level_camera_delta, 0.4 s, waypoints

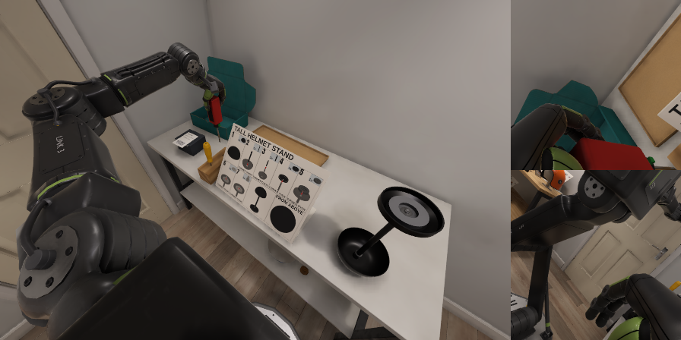R 406 528 -89, -37 93 6, -91 -37 16, 29, tips 15 25 124, 24 69 126, 7 69 125, -10 40 66, -21 39 59. L -163 341 673, -24 94 23, -64 2 -77, 36, tips 15 -19 125, 24 -70 126, 5 -70 125, -10 -43 56, -22 -42 50. Base. Head 37 46. Camera 671, 0 73 69, 100 0 0

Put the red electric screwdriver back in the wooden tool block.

R500500500500500500500t500500500i500500500m500500500r500500500l500500500 L500551504500499499485t503465489i498516495m500515494r500500500l500500500 B500500500
